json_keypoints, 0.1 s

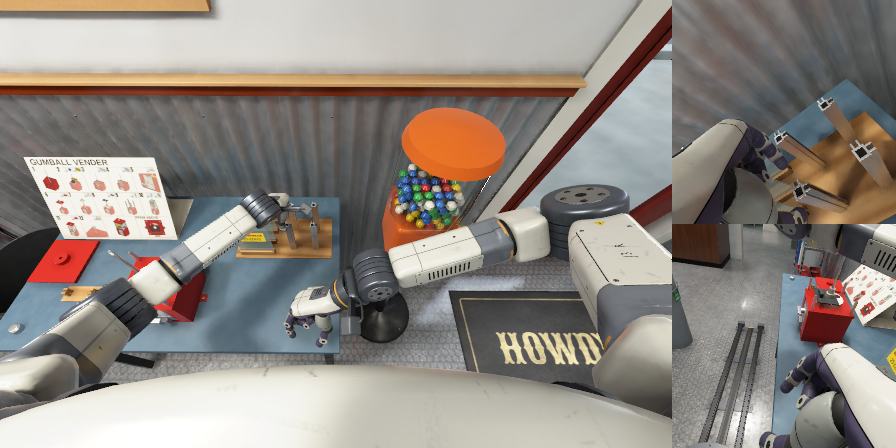R 242 63 259, -44 14 -89, 28 96 2, 28, tips 15 17 125, 15 76 126, 7 43 74, -10 40 66, -21 39 60. L 601 155 177, 0 0 -100, -100 1 0, 27, tips 15 -17 124, 15 -76 125, 7 -44 74, -10 -40 66, -21 -39 59. Base. Head 0 56. Camera 121 0 865, 56 0 -83, 0 -100 0
{"right": {"points": [295.3, 45.4, 365.7, 235.6, 39.8, 259.0, 249.2, 85.7, 259.7], "thumb": [15.0, 16.8, 124.7], "index": [14.7, 76.4, 125.8], "middle": [6.6, 43.0, 74.0], "ring": [-9.6, 40.2, 65.9], "little": [-21.0, 38.9, 59.5]}, "left": {"points": [601.1, 156.0, 297.1, 577.1, 155.7, 177.1, 624.4, 155.1, 177.0], "thumb": [14.9, -17.4, 124.0], "index": [15.1, -75.7, 125.1], "middle": [6.5, -43.9, 74.0], "ring": [-10.1, -40.2, 65.7], "little": [-21.2, -39.0, 59.3]}, "base": [0.0, 0.0, 0.000], "head": [-0.002, 0.977]}

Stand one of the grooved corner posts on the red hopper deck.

{"right": {"points": [295.3, 45.5, 365.7, 235.6, 39.9, 259.0, 249.1, 85.7, 259.8], "thumb": [15.0, 16.6, 124.7], "index": [14.7, 76.2, 125.8], "middle": [6.6, 43.1, 74.2], "ring": [-9.7, 40.3, 65.7], "little": [-20.8, 39.0, 58.6]}, "left": {"points": [600.0, 156.0, 277.1, 575.9, 155.7, 157.1, 623.6, 155.1, 157.0], "thumb": [15.0, -17.3, 124.0], "middle": [6.5, -43.2, 74.5], "ring": [-10.3, -40.2, 65.7], "little": [-21.0, -38.7, 59.8]}, "base": [0.0, 0.1, 0.000], "head": [-0.003, 0.977]}
